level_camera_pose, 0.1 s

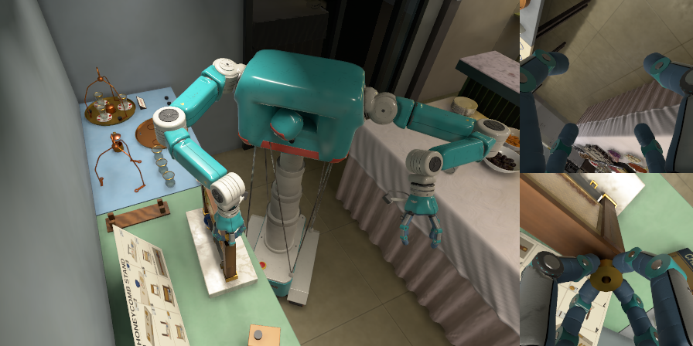R -54 865 574, 0 100 -1, 29 -1 -96, 19, tips 0 -16 122, 16 0 122, 0 16 122, -16 0 122. L 481 777 528, 7 82 -57, -34 55 76, 82, tips 0 48 123, 48 0 123, 0 -47 123, -48 0 123. Base. Camera 1160, 3 71 70, 100 -4 0
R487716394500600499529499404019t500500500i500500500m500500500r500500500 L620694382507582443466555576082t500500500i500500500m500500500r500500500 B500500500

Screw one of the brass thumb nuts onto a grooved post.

R487717394500600499529499404005t500528479i461500465m500462466r539500466 Li501500500m500499500
